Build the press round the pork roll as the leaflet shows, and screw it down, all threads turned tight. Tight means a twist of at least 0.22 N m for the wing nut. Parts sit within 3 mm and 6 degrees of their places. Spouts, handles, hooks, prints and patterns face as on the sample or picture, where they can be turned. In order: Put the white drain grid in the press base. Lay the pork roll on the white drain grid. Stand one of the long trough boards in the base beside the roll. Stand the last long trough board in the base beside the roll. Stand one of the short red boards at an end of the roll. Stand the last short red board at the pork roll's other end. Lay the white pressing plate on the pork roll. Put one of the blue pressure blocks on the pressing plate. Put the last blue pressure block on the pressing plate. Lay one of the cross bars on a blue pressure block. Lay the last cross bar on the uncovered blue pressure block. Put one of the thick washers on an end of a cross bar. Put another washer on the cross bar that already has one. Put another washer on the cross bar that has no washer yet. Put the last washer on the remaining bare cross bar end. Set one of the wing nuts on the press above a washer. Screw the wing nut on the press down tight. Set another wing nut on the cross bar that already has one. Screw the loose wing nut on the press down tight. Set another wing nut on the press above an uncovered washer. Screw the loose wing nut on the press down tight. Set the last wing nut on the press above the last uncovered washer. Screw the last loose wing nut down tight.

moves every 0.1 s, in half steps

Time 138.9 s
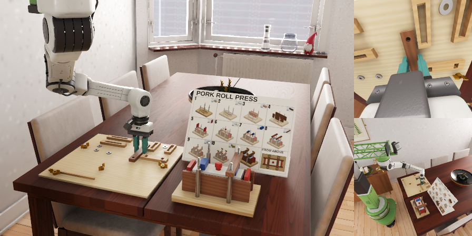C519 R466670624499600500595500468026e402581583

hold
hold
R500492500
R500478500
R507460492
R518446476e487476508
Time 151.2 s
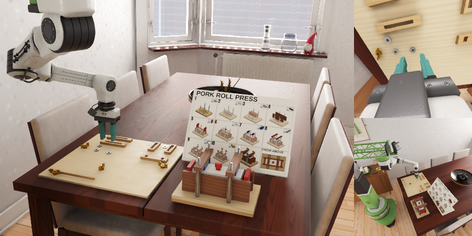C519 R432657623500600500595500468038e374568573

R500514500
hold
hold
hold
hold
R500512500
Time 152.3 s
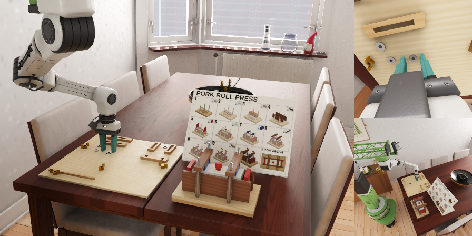C519 R433669623500600500595500468038e378574573

R500516500
hold
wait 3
R501500498500500500462
hold
hold
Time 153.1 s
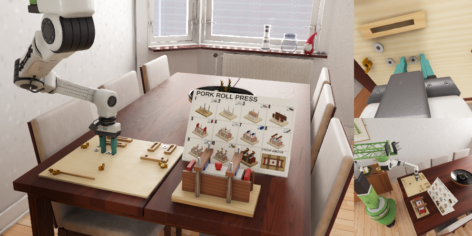C519 R433671623500600500595500468036e379576572

hold
hold
hold
hold
hold
R500490500
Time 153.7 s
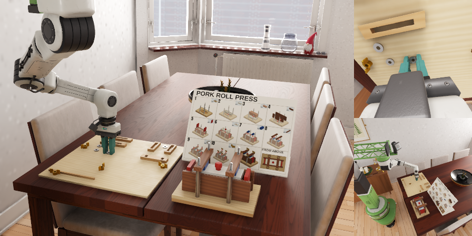C519 R433671623500600500595500468020e379576572

R500476500
R506454496
R517434487
R535424469e484460510
R553428452e493464515
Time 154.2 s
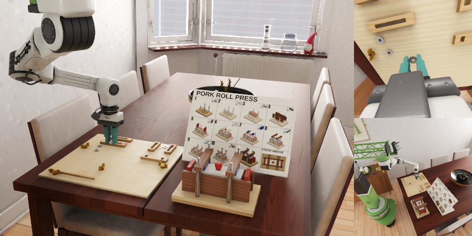C519 R438656619500600500595500468021e375569573

R570440439
R579452431
R582460428
R585468427e538504527
R585472427e546506532
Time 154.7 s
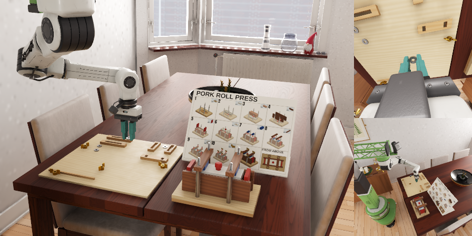C519 R459645600500600500595500468020e380567579

R585472427
R585472425
R585472427
R583472426e577516529
R585472427e585514530
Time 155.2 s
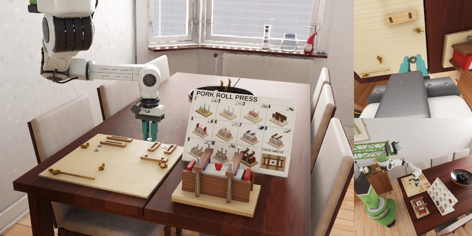C519 R481638581500600500595500468020e397571586

R585472427e593516526
R585472427e599520520
R585472425e604518515
R585472427e610514511
R585472427e612510505
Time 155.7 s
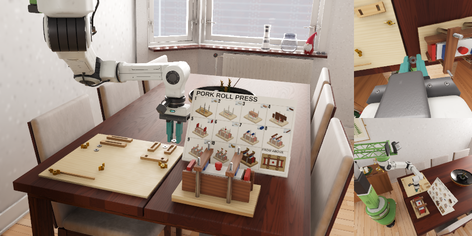C519 R504630561500600500595500468020e424576592

R583472426
R583472426
R585472427
R585472427e620474486
R583472426e620456486
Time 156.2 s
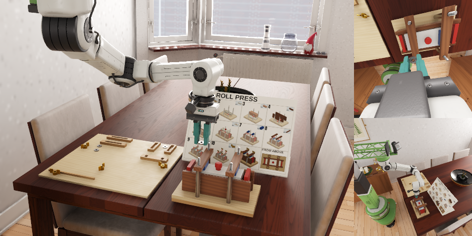C519 R526623542499600500595501468020e455575589

R584474429e614464474
R585480427e606482459
R576496434e588492455
R559516448
R538532466
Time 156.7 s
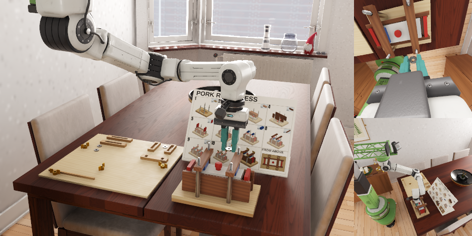C519 R545622525499600500595501468020e481570579

R518538485
R505530497
R500514500
hold
hold
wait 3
